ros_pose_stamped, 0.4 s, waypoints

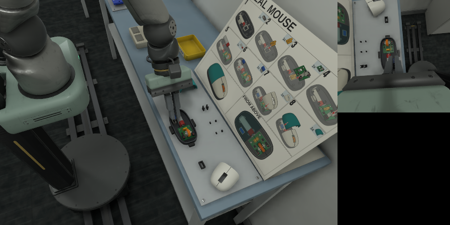R 349 -265 46, -1 -47 -88, -100 2 0, 5. Camera 188 -604 558, 23 55 -80, 92 -38 1
pose: {position: {x: 0.3491, y: -0.2654, z: 0.0463}, orientation: {x: 0.680, y: -0.692, z: 0.170, w: 0.173}}
gripper: {position: 0.0053}

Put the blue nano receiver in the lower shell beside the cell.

pose: {position: {x: 0.3491, y: -0.2653, z: 0.0428}, orientation: {x: 0.680, y: -0.692, z: 0.170, w: 0.173}}
gripper: {position: 0.0000}
